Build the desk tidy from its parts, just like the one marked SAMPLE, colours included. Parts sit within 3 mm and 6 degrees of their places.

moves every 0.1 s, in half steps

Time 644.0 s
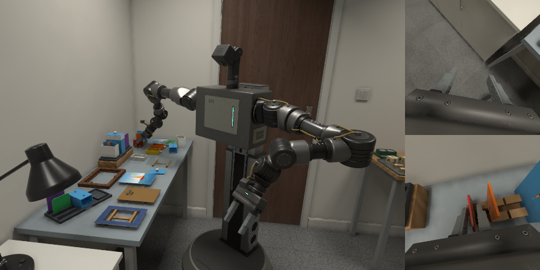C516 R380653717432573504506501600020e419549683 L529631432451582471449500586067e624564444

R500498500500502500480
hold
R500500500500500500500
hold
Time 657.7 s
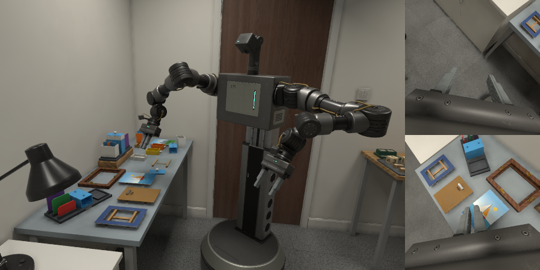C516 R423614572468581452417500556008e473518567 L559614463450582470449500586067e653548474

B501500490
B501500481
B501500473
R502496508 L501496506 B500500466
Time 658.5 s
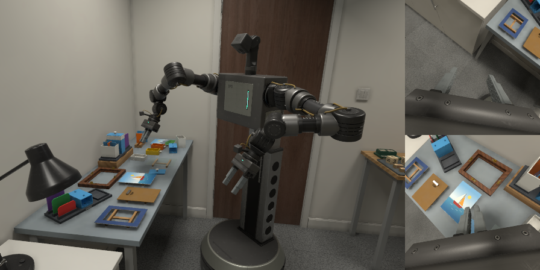C516 R416614605459582460431500572008e465518588 L524615469446582482468500595067e623548462

B500500434
R499500504 B500500429
B500500425
B500500423
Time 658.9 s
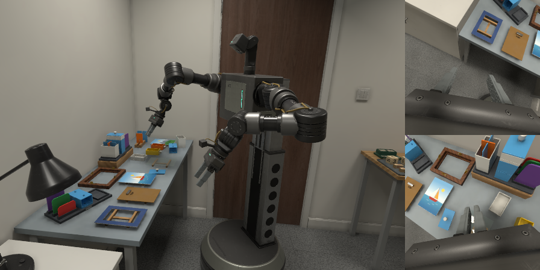C516 R417614641451582470448500586008e461518612 L493615484443582494490500599067e590548455

B500500419
R502498501 B500500419
L501498503 B500500418
B500500418
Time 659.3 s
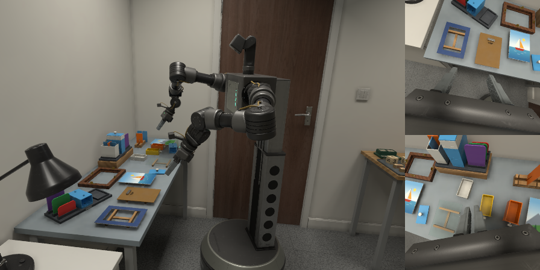C516 R428614679445582483471500596008e464518641 L463615509443582509515500599067e549548457

B500500419
B500500420
B500500423
B500500427
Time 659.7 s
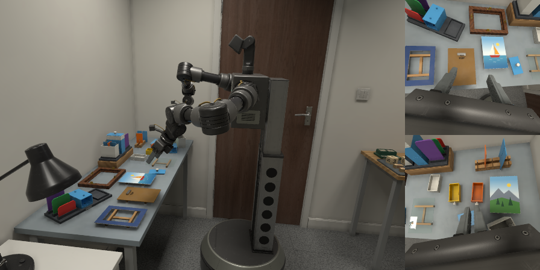C516 R447614712443582497495500600008e473518667 L441615539447582522538500593067e512548468

B500500430
L501500498 B500500435
B500500442
B500500447
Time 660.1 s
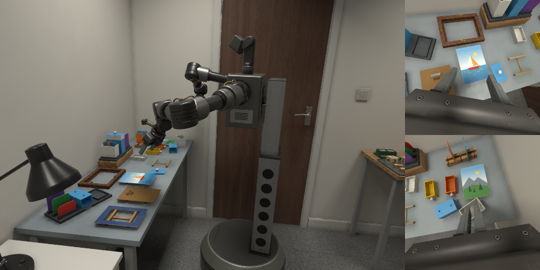C516 R468614735443582508514500599008e485518687 L429615566452582531555500584067e483548484

R499500497 B500500454
L501498498 B500500461
B500500469
L499500497 B500500477
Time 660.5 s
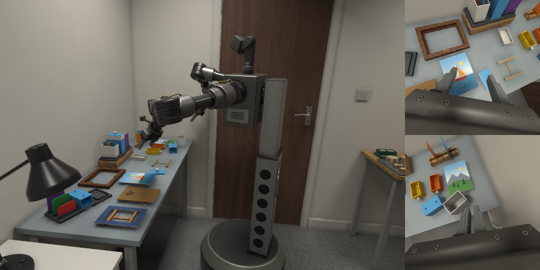C516 R482614746444582514525500597008e494518697 L424614583456582537564500577067e468548496

B500500485
R498500499 L501500496 B500500492
hold
hold
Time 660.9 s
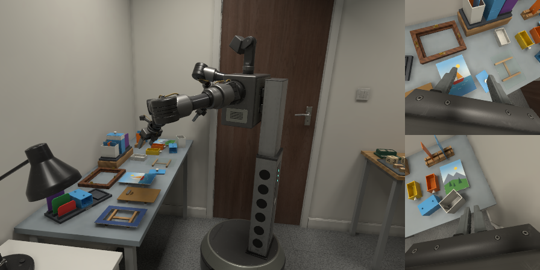C516 R485614748445582515527500596008e497518699 L423615585457582538565500576067e465548499

hold
R500500500
hold
hold
L511500547502508501507
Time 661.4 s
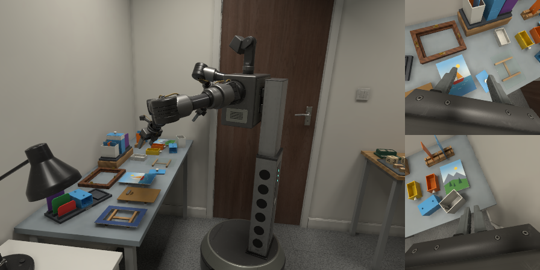C516 R484614748445582515527500596008e497518699 L423615586457582538566500575067e465548499

L523500596503518502500
L527498619502522504500
L526498618502520504500
L528498614503520502500
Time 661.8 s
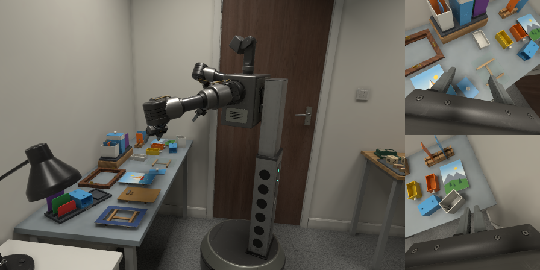C516 R484615748445582515527500596008e497518699 L429614611461580546577500564074e453553515

L530498611503520502500e452514593
L529498613503520502500
L526500613503520502500
L528506614503520502500
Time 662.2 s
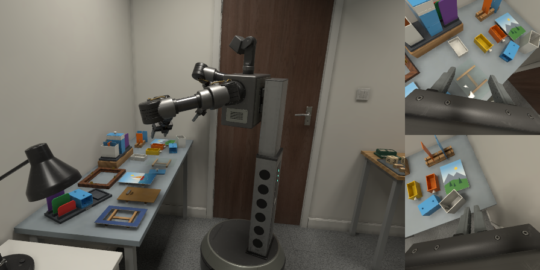C516 R484614748445582515527500596008e497518699 L435615636468578553586500552074e444557536

L529512613503522502500
L530520608503522502500
L528528607506520502500e498534584
L527538604506518502500
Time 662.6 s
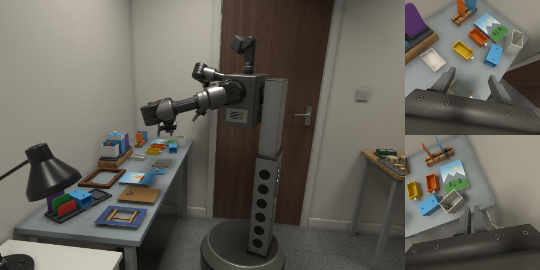C516 R484614748445582515527500596008e497518699 L441620659475576560592500538074e441563556

L526548603504520501500
L525556598503520502500
L524558595503518502500
L524558592504518501500
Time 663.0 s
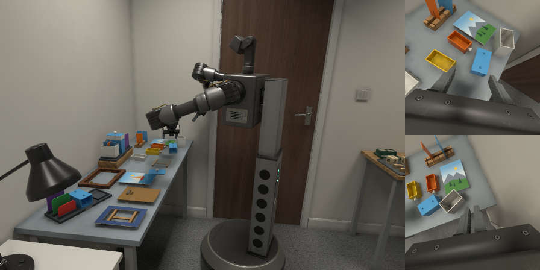C516 R484615748445582515527500596008e497518699 L447632681484575564597500524074e444573573

L524558592504518501500
L517558577504514501500
L509552557504508501500
L503534531
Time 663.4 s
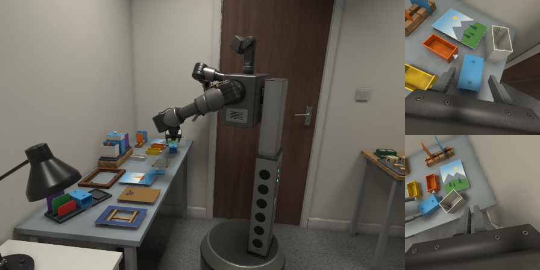C516 R484615748445582515527500596008e497518699 L450643697490573567599500515074e450580587

hold
hold
L499500497
hold
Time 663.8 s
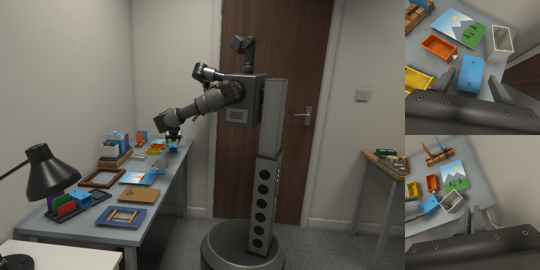C516 R484614748445582515527500596008e497518699 L450644697490573568599500516074e451581588

hold
L498526510
L495550521
L497556525
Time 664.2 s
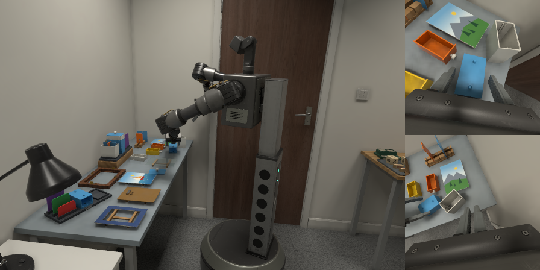C516 R484614748445582515527500596008e497518699 L449651700490573567599500516074e453584591

L496550524
L497538518
L498520510
L498508503
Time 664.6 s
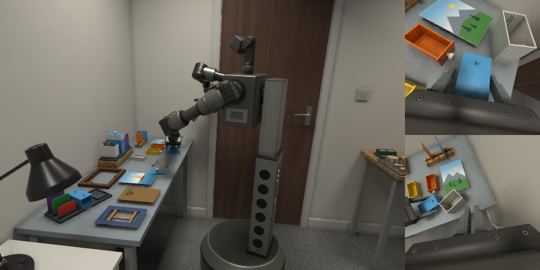C516 R484615748445582515527500596008e497518699 L449658703490573567599500516074e457587596

hold
hold
L500500500500500500495
hold
hold
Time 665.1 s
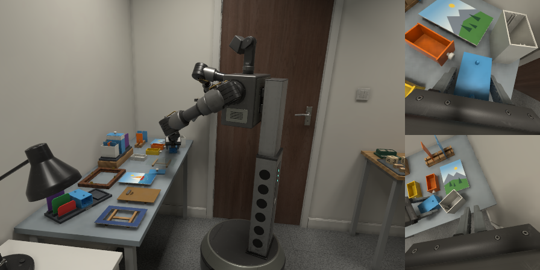C516 R484615748445582515527500596008e497518699 L448658703489573567599500516069e457587596

L503500499500500500495
hold
L500500500500500500495
hold
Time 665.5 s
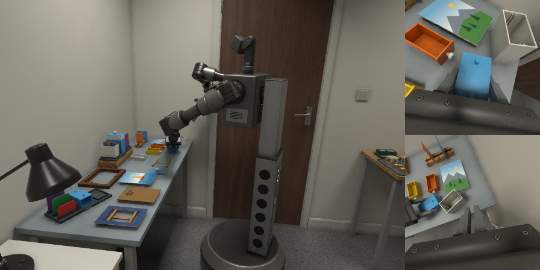C516 R484615748445582515527500596008e497518699 L449658703489573567599500516060e457587596

L500500500500500500495
hold
L500500500500500500495
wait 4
L501460498
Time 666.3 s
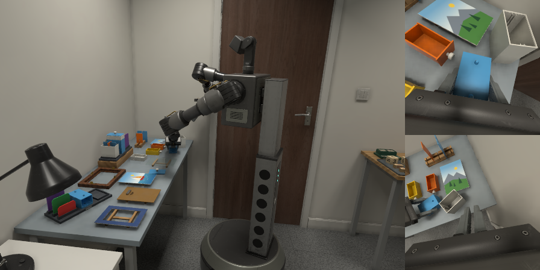C516 R484615748445582515527500596008e497518699 L449657703490573567599500516058e457587596

L499420494
L489402480499498502500
L481408460500494500500
L467432431500490500500
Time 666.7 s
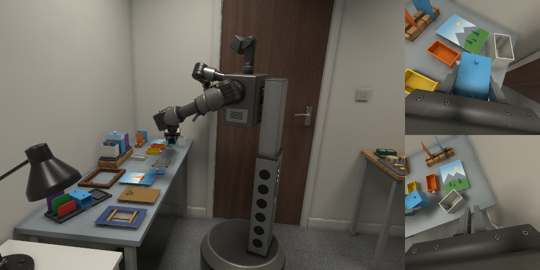C516 R485615748444582515527500596008e497518699 L446638697487573567598500519058e450579590

L457464407500488500500
L453486396500488500500
L453496396500488500500
L453498396500486500500
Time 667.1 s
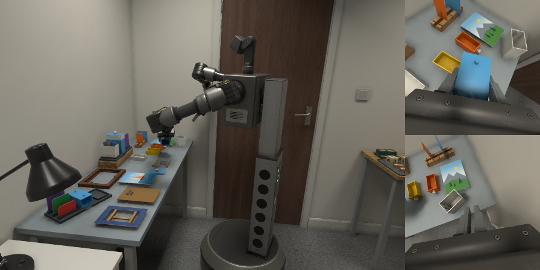C516 R484614748445582515527500596008e497518699 L436635675481573565596500528058e445576570

L454500398500486500500
L454500395500486500500
L452500394500486500500
L454500395500486500500
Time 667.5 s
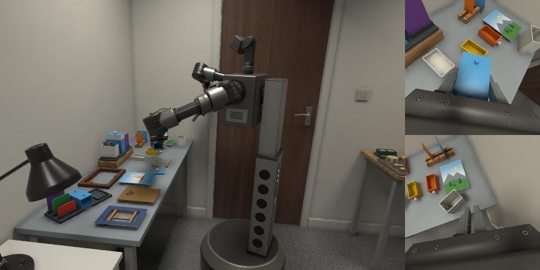C516 R484615748445582515527500596008e497518699 L426635652474573563592500538058e446574549

L454500395500486500500
L454498398500486500500e517476417
L454498398500486500500
L453498396500486500500
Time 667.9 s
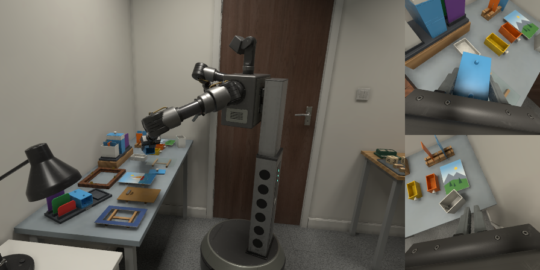C516 R484615748445582515527500596008e497518699 L416635629467573560588500548058e450570530

L453500396500486500500
L453500396500486500500
L454500395500486500500
L454498395500486500500
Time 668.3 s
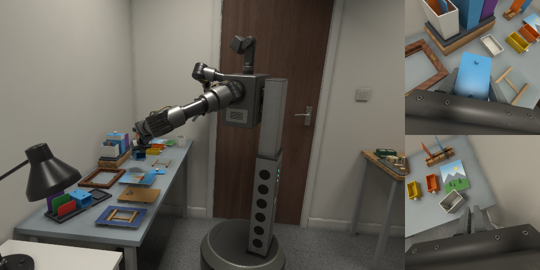C516 R484614748445582515527500596008e497518699 L405635607461573556582500557058e456565515

L455500396500486500500
L454500398500486500500
L455500396500486500500
L454500395500486500500
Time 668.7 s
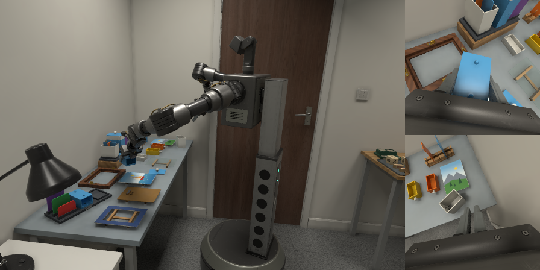C516 R484614748445582515527500596008e497518699 L395635584456573552576500565058e463560504

L453498396499486502500e521476470
L454498398499486502500
L455498396500486500500
L456500394500486500500
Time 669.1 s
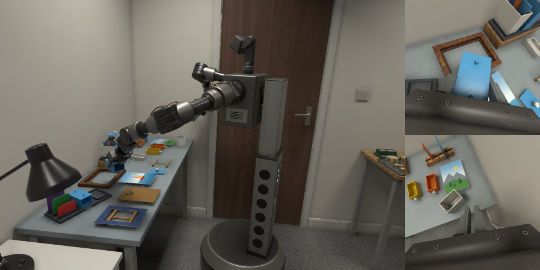C516 R484615748445582515527500596008e497518699 L385635561451573547569500572058e467556499

L454498395500486500500
L454500395500486500500
L454500395500484500500
L455498396499484502500
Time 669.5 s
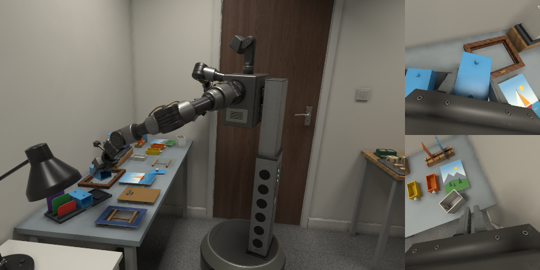C516 R484614748445582515527500596008e497518699 L375635538446573542561499580058e468555497

L454498398499486502500
L454500395500486500500
L456502399498486499500
L463514413497488501500
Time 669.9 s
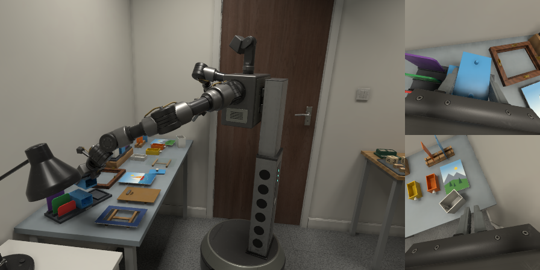C516 R484614748445582515527500596008e497518699 L366635516442573536553500585058e465558501

L472524439499492502500
L486520468500494500500
hold
L501498498
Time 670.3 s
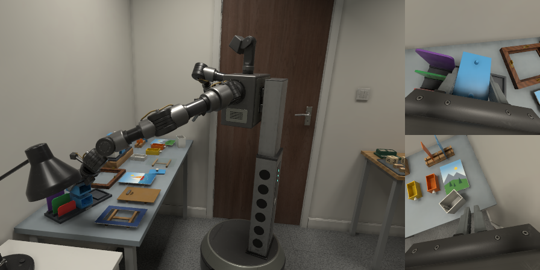C516 R484615748445582515527500596008e497518699 L363639510441573534550500587058e461562508

hold
hold
hold
L502508501
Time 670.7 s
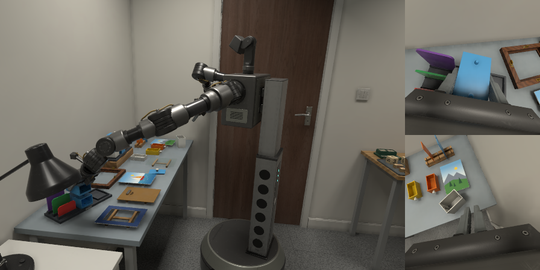C516 R484615748445582515527500596008e497518699 L363638510441573534550500587058e461562508

L502518501
L502522501
L503518499
L501510498
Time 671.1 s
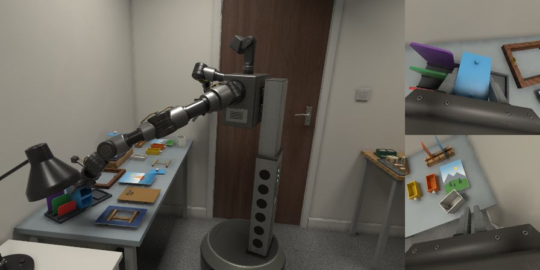C516 R484615748445582515527500596008e497518699 L363643510441573534550500587058e460565510

hold
hold
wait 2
L500498500500500500510
hold
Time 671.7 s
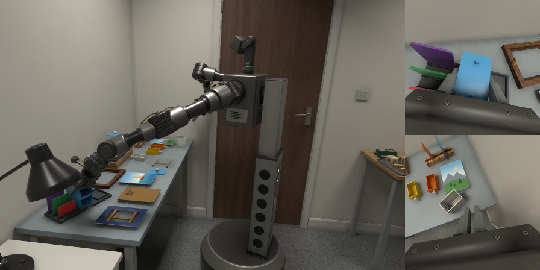C516 R484615748445582515527500596008e497518699 L363643510441573534550500587058e460565510

hold
hold
L502494501
L511470495
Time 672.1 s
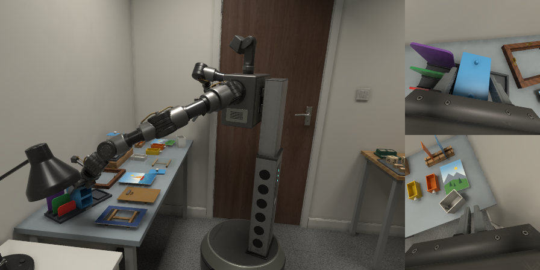C516 R484615748445582515527500596008e497518699 L363642510441573534550500587068e460564510

L520446489
L525432485
L524434487
L515460493500502500500
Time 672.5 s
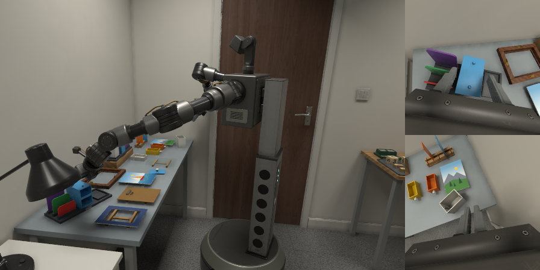C516 R485614748444582515527500596008e497518699 L368629507441573534549500587068e467555498

L504488498
hold
hold
L500498549500496500495
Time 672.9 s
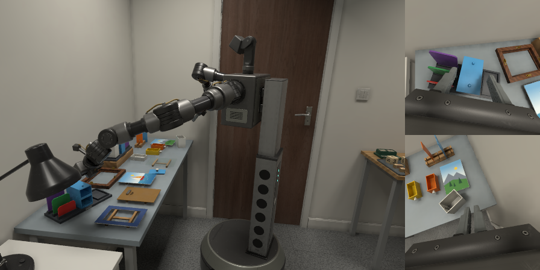C516 R484615748445582515527500596008e497518699 L368628507441573534550500587068e468554497

L502498596501494503500
L502498613501494503495
L502498613502492501495
L499500614502492501500e484504516
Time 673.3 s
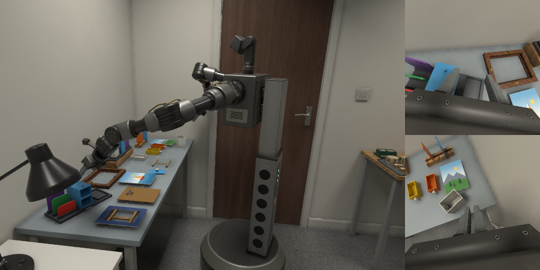C516 R485615748445582515527500596008e497518699 L368628529438572531546500589058e469554497

L501500615501492503495
L501498610501494503500
L503500612502494501495
L502500613502494501500
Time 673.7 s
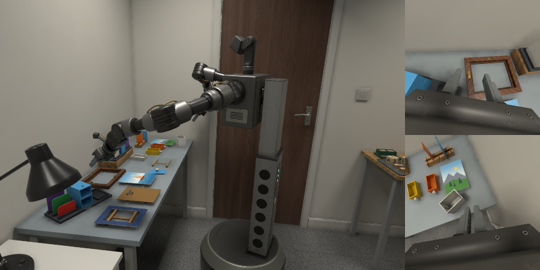C516 R484614748445582515527500596008e497518699 L369628553436571528541500591048e463557503

L499498614501492503495
L500498612501492503500
L503500612502494501495
L510500609500494500500
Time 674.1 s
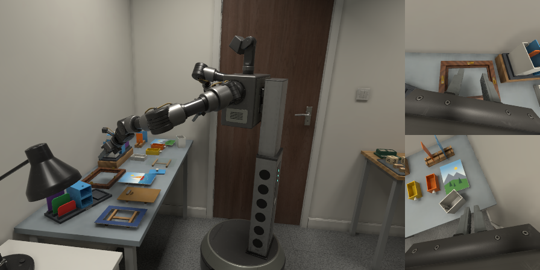C516 R484614748445582515527500596008e497518699 L369628578433570525536500593038e456562514

L516498611501492503497
L525498612501492503500
L531500607501492503500e473516571
L539498602501492503500
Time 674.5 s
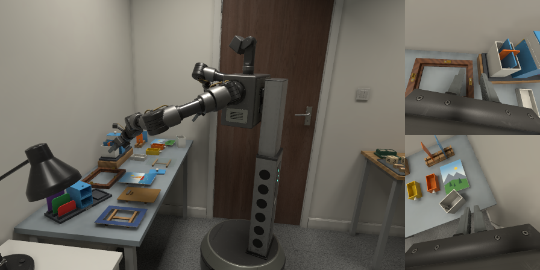C516 R484614748445582515527500596008e497518699 L373628602431569522530500595035e449567529

L547500601502492501500
L555500596502492501500
L561500591499494502500
L568500591499494502500
